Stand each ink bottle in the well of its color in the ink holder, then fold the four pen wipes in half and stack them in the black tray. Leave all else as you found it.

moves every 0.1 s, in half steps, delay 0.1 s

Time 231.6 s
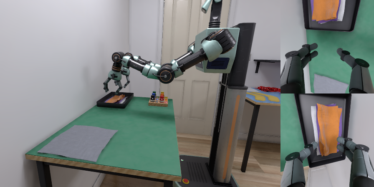C514 R459561557473596493405474514051t500465646i512533647m488533646e553527562 L451561501476596514596526485050t500534645i512467647m488467647e539527476

B509567510
B510571511
B510571511
B510572511
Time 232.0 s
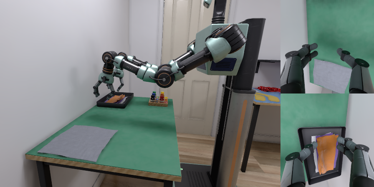C514 R450561524473596493404474512051t500465646i512533647m488533646e544527533 L443561469476596513596526488050t500534645i512467647m488467647e533527447

B510573511
B510571510
B510569510
B509564510
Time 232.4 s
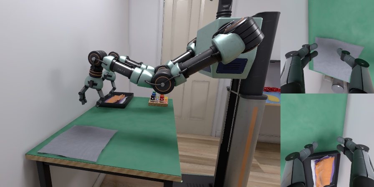C514 R442561494473596492404474509051t500465646i512533647m488533646e534527501 L437561438476596513596526490050t500534645i512467647m488467647e526527415

B508562510
B507554508
B507549507
B506541506
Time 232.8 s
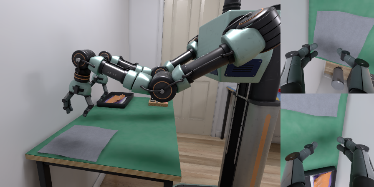C514 R434561461473596491404474506051t500465646i512533647m488533646e528527474 L431562405475596512596526493050t500534645i512467647m488467647e522527388

B505533505
B504525504
B502516502
hold
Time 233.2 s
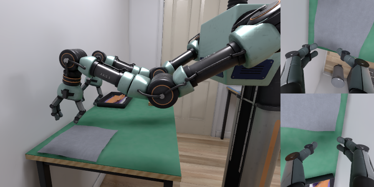C514 R431561445473596491404474505051t500465646i512533647m488533646e524527458 L428562389475596512597526495050t500534645i512467647m488467647e519527372

hold
hold
hold
hold
